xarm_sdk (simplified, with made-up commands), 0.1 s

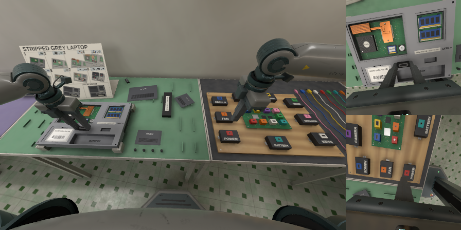R 453 -249 135, 0 0 -100, -100 1 0, 0. L 431 425 73, 0 0 -100, 0 -100 0, 43. Base. Camera 130 3 554, 62 2 -78, 3 -100 0
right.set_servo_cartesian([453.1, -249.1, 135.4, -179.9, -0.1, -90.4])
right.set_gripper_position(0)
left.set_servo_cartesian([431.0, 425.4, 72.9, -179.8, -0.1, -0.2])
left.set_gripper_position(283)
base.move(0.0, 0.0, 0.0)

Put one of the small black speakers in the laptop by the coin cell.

right.set_servo_cartesian([452.9, -248.9, 135.5, -179.9, -0.1, -90.4])
left.set_servo_cartesian([430.9, 425.3, 65.7, -179.9, -0.1, -0.2])
left.set_gripper_position(207)
